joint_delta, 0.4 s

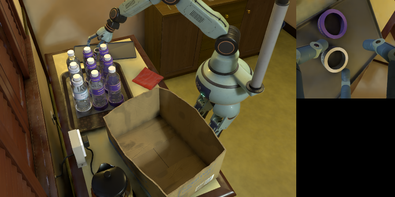R joints 42 45 81 50 26 -8, 583 -434 39, 59 -14 -80, 17 -94 29, 67, tips 0 -42 146, 36 20 147, -36 21 146. Torso joints 316. Base. Camera 847 907 1021, -28 -62 -73, -91 41 0

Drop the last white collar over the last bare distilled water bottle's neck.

R500500500501499499494t500505500i495497500m505497500 B500500500
